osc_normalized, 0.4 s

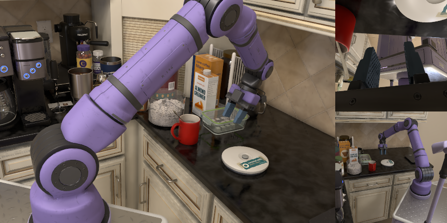R 756 -397 150, -26 33 -91, -56 -82 -13, 38. Camera -297 -426 641, 88 22 -42, 26 -97 4

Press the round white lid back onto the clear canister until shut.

[-0.199, -0.318, -0.361, -0.392, -0.376, 0.269, 0.20]
